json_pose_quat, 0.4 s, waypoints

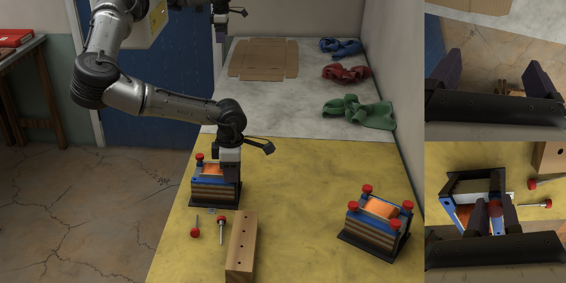R 387 -532 108, 0 0 -100, 7 -100 0, 23. L 262 364 179, 0 0 -100, 0 -100 0, 94. Base. Camera 488 -1437 793, -13 83 -54, 99 13 -4
{"right": {"position": [0.387, -0.532, 0.108], "rotation": [0.001, -0.999, -0.036, 0.001], "gripper": 0.023}, "left": {"position": [0.262, 0.364, 0.179], "rotation": [0.000, 1.000, 0.000, -0.001], "gripper": 0.094}, "base": [0.000, 0.000, 0.000]}

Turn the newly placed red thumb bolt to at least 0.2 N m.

{"right": {"rotation": [0.001, -0.950, 0.311, 0.001], "gripper": 0.000}}
